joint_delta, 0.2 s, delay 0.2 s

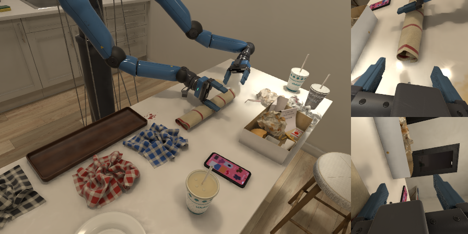R joints -42 25 61 -85 -43 -1, 671 120 1019, 99 -1 -11, 11 0 99, 93. L joints 36 40 45 56 -104 -135, 595 375 983, 24 -82 -52, -91 0 -42, 94. Torso joints 753. Base. Camera 1044 -642 1560, -49 61 -63, 73 68 9

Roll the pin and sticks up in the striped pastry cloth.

R508514474487508517501 L500501497500501499500 B500500500
